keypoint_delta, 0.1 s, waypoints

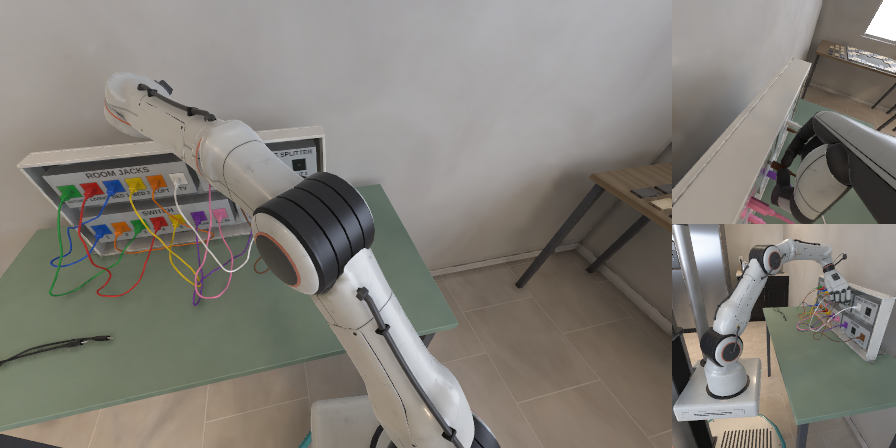R -269 436 604, -24 92 31, 96 17 24, 0, tips 25 54 154, 26 80 156, 9 64 88, -14 61 79, -32 60 72. Base. Camera 660, 0 70 72, 100 0 0

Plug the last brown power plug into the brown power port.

R501500500499500500499501500t504522488i505478485m500500500r500500500l501500500 B500500500
